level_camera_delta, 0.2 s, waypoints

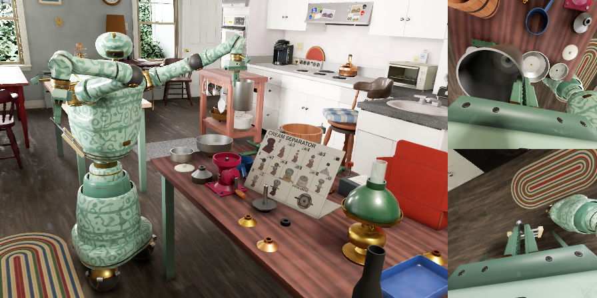R -610 372 1359, -16 98 -7, -37 1 93, 10. L 69 308 1943, 1 100 0, -89 1 -46, 3. Base. Camera 709, 1 32 95, 100 -4 0

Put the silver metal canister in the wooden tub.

R500500500500500500490 L500500500500500500497 B478525490
